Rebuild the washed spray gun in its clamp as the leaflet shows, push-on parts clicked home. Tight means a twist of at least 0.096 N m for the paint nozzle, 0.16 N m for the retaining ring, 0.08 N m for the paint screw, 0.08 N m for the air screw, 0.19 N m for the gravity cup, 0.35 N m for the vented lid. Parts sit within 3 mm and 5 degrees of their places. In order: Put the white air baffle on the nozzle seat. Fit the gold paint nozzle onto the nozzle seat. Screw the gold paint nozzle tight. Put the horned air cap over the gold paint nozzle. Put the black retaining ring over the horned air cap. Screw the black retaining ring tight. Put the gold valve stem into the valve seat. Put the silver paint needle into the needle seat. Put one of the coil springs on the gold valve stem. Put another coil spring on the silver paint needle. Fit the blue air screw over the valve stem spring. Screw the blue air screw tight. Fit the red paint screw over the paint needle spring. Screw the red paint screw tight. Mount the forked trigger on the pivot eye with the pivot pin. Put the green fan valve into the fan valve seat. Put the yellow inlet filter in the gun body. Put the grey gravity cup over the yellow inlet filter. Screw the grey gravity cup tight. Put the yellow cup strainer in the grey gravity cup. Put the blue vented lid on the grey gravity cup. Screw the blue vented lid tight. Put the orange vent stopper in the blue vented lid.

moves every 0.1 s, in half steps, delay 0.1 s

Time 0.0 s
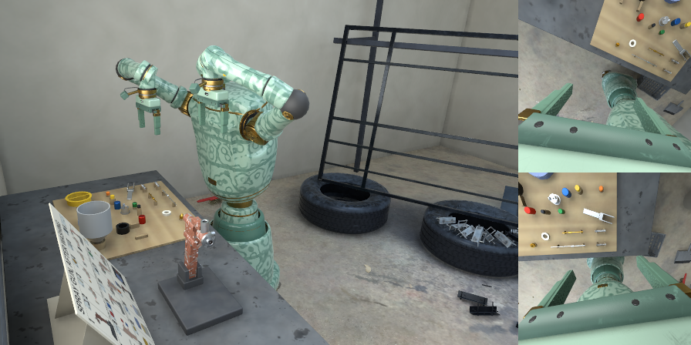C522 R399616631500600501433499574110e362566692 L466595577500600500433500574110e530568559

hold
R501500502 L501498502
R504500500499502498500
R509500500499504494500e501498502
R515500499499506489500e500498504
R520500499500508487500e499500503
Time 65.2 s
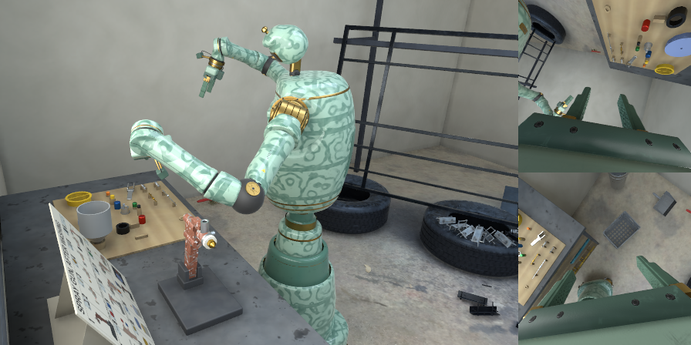C522 R444593700466594505515500599110e515563742 L428605541489552585403512480050e497613487

hold
L474518523487502500500
L446536551470504500500
L432544563464504501500
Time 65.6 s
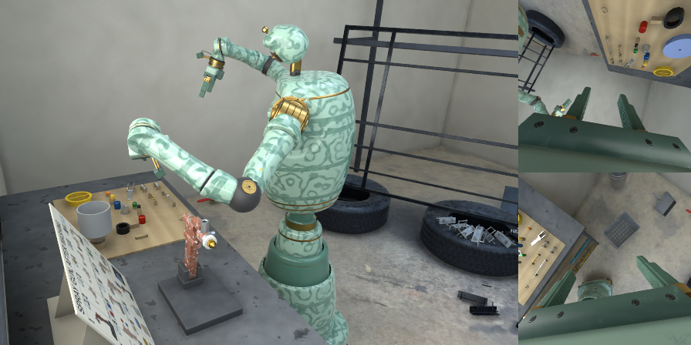C522 R444592700466594506515499599110e515563742 L422609546490560579403510480050e490610489

L431548562464504501500
L433552558466504500500e422492557
L435558557464504501500
L439566555464504501500
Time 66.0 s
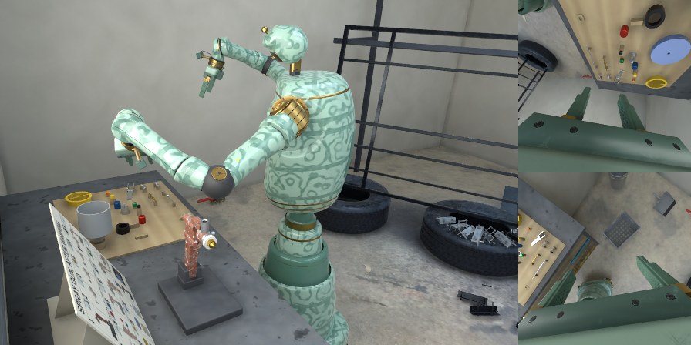C522 R444592700466594506515499599110e514563742 L408621558493578562402506482050e473607501

L441570552464504501500
L447576544464504501500
L451580540464504501500
L457588534465504498500
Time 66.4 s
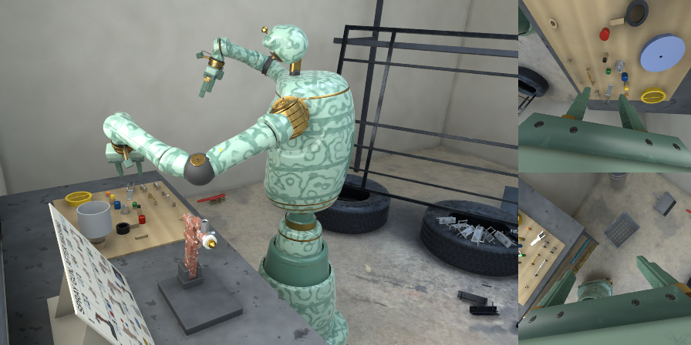C522 R444592700466594505515499599110e515563742 L395637569495592540401502484050e461605516

L463592529465506498500
L472588519463506499500
L480580513463506499500e473486569
L487562505465506498500e479480563
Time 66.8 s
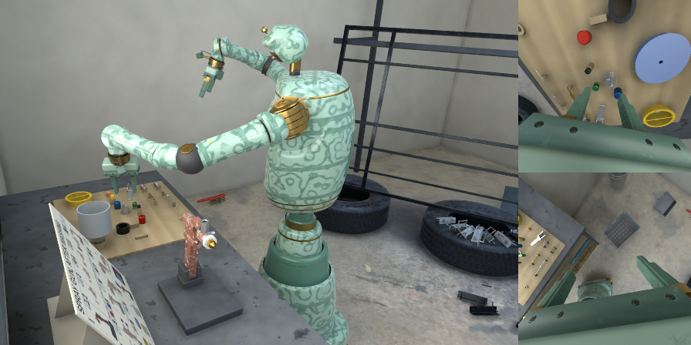C522 R444593700466594505515499599110e514563742 L389657574499599515401501488050e454603533

L491542496468504499500e483482557
L495520496480502501500e488488533
hold
L500500500
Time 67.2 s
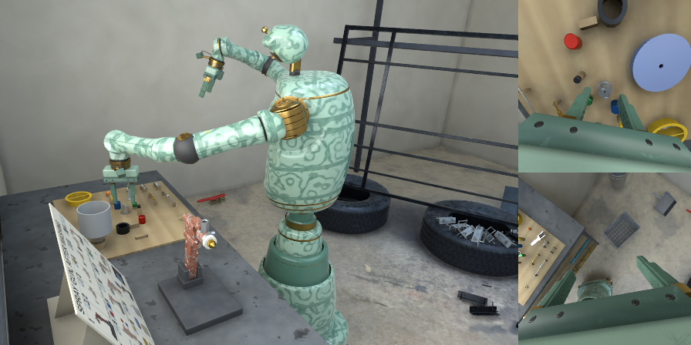C522 R444593700466594505515500599110e515563742 L387663574500600500401500490050e451600540

hold
L501502502500502500494
L499514503
L497528504
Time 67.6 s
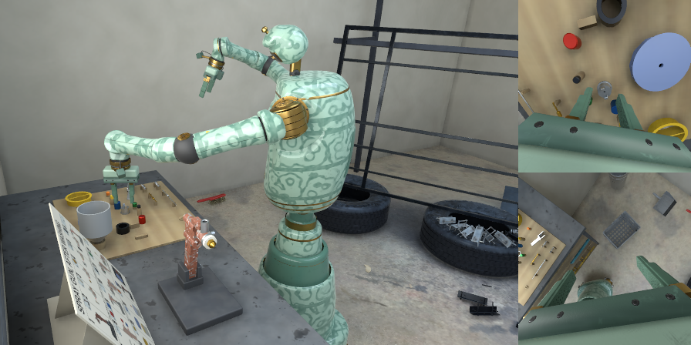C522 R444592700466594505515500599110e515563742 L387664574500600500400500491044e451601542

L499532503501500502500
L500528500
L500520500
L503514501
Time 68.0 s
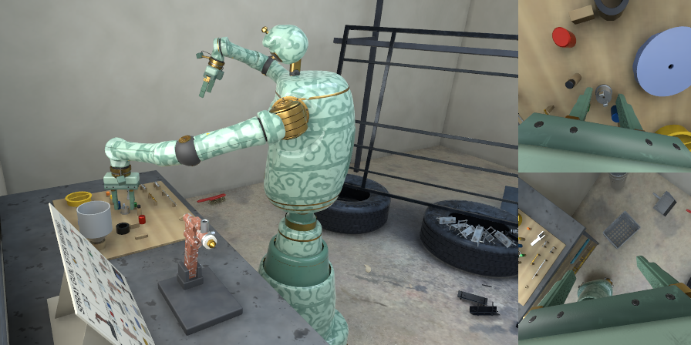C522 R444592700466594505515500599110e515563742 L387671574499600501400499491044e452604544

hold
L499500498
hold
L500500500500500500460
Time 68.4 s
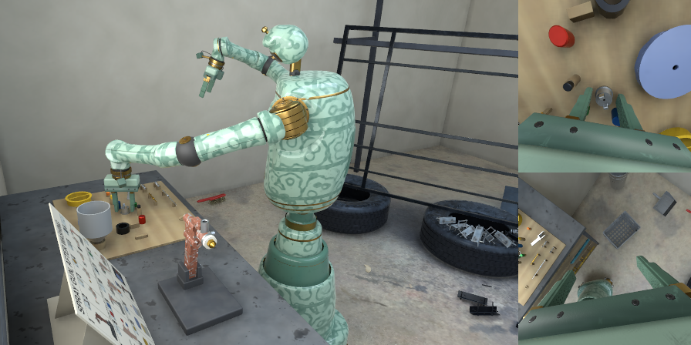C522 R444592700466594505515500599110e515563742 L387672574499600501400499491044e452604545

L503500501500500500460
L502498499500500500474
hold
L500498500
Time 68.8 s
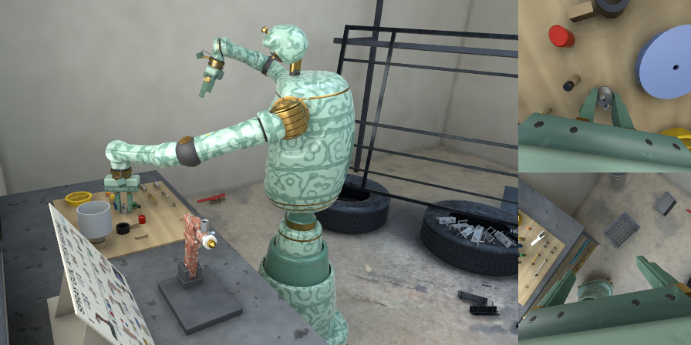C522 R444592700466594505515500599110e515563742 L387672574499600501400499491026e452604544

hold
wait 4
L501498502
hold
hold
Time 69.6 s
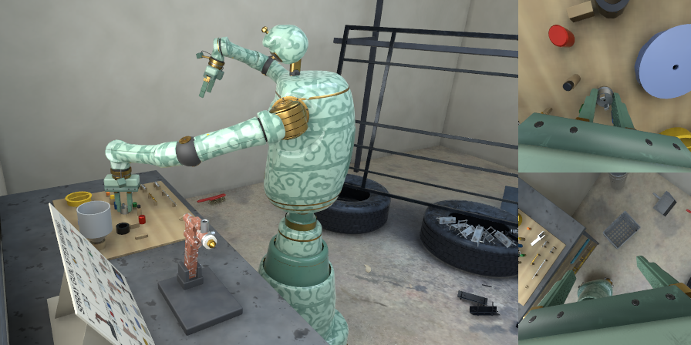C522 R444592700466594505515500599110e515563742 L387672575499600501400499491026e452604545

hold
L500492500
L500482500
L500470500
L500466500500492500500
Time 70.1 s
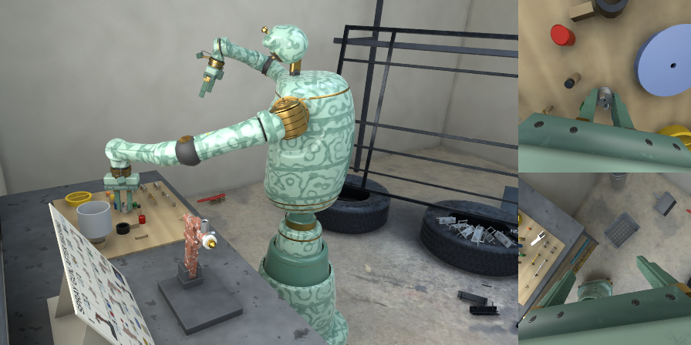C522 R444593700466594505515500599110e515563742 L387669575499600501400499491026e452602543

L500476500500454500500
L502492499500414500500
L503498501500396500500
L501494497501398502500e500496491
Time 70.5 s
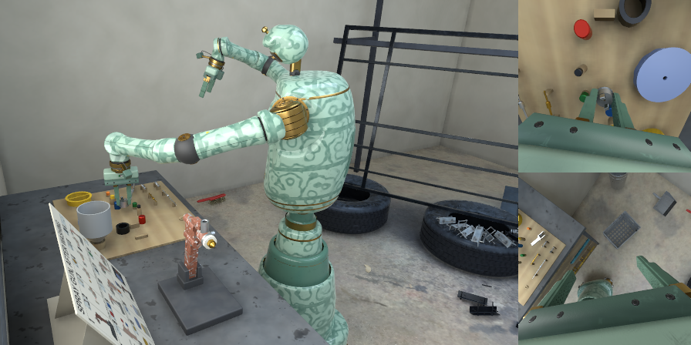C522 R444593700466594505515500599110e515563742 L387665575499600501414500449026e451602543

L506466481509426500500
L513436461519458501500
L521428441525472500500
L525434428527474499500
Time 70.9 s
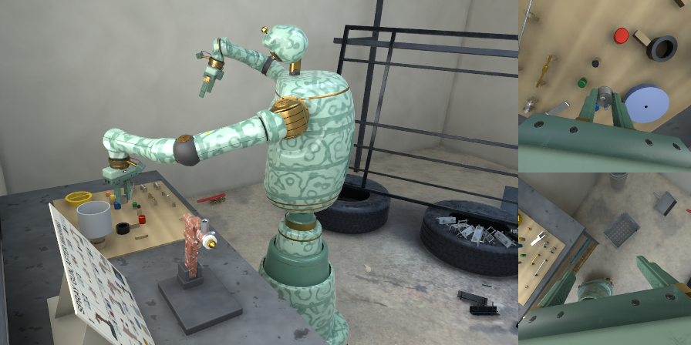C522 R444593700466594505515500599110e515563742 L389656569497600509448507415026e454599526

L528444420526474498500
L527450415523476497500
L530456412525476496500
L531460409525476496500
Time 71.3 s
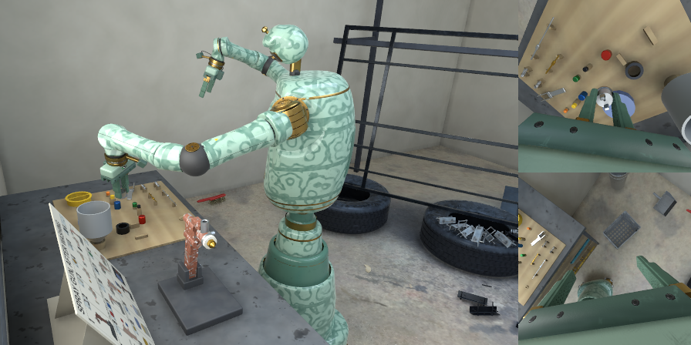C522 R444593700466594505515500599110e515563742 L394644551495596527466523409026e465598506

L530464407525476496500
L530464407526476493500
L532464406526476493500
L531464409525476491500
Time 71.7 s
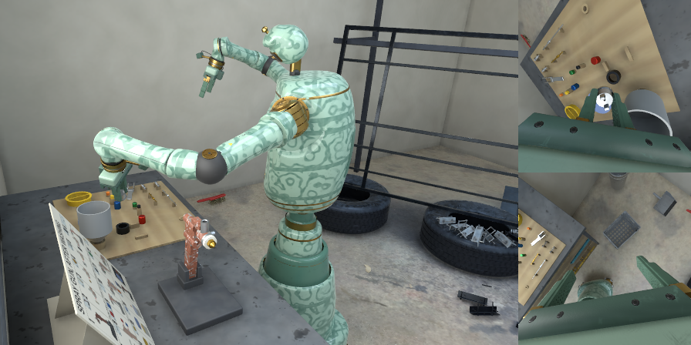C522 R444592700466594505515500599110e515563742 L401636531492590544484542411026e477596492

L528464417525478491500
L524466431526478489500
L519470447526478489500
L514476463524482490500
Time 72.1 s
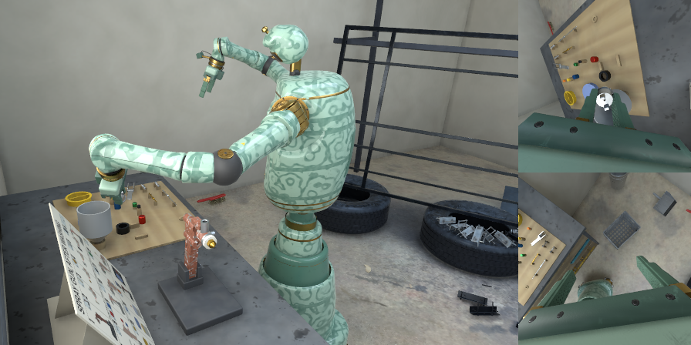C522 R444592700466594505515500599110e515563742 L406628514490580559503559420026e484593486

L508486480514490492500
hold
hold
hold
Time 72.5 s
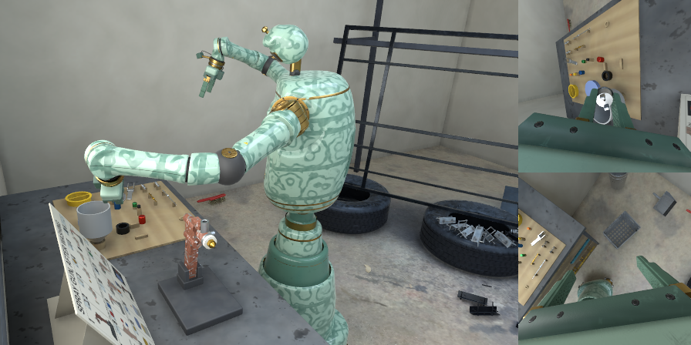C522 R444592700466594505515500599110e515563742 L407626510489575565511566425026e484592486

hold
B499505509
B497515524
B494525539
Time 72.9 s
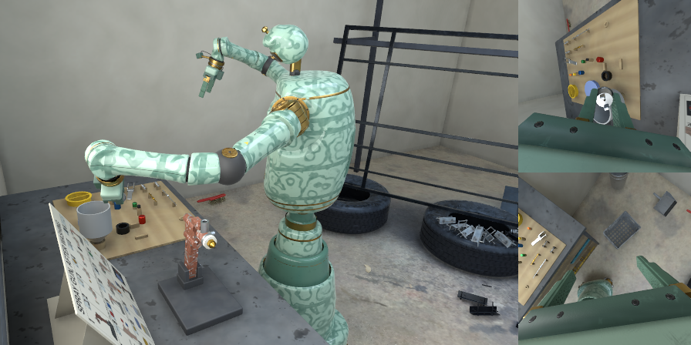C522 R442593697466594504512500599110e510563738 L409626507488576564512565425026e489592481

B492533551
B491538560
B490540564
B490539562
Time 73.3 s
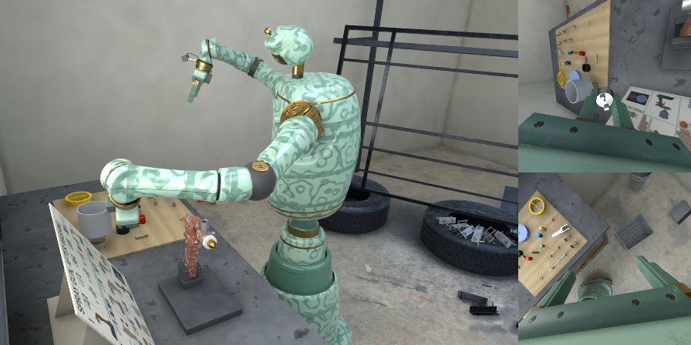C522 R431593662466594499496500600110e490563713 L430626469478576562524566429026e514592456

B491535555
L502498504500498500500 B493529545
B495520531
B498509514
